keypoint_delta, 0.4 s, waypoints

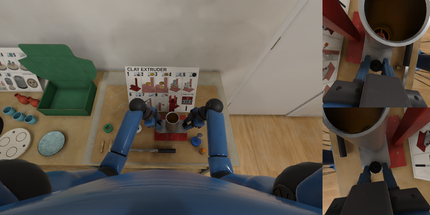R 141 814 337, -42 91 0, 1 1 100, 32. L -14 814 339, 42 91 -1, -1 0 -100, 32. Base. Camera 940, 0 88 48, 100 0 0

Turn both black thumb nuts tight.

R480500495500500507500500497 L480500493500500506500500498 B501501501
